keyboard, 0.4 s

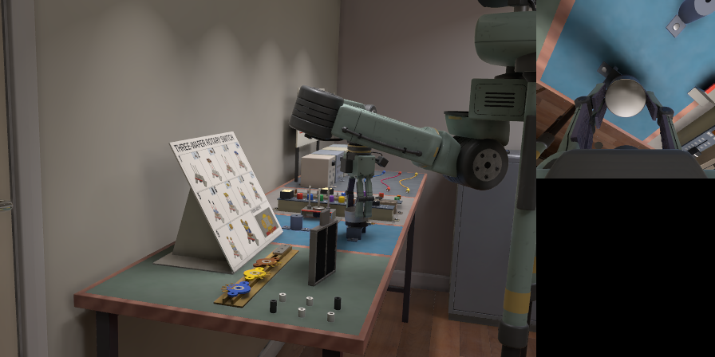R 246 315 1497, 0 100 0, -35 1 94, 61. Base. Camera 1141, 0 16 99, 100 -2 0

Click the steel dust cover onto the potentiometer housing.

> d2 r1 w1 x9
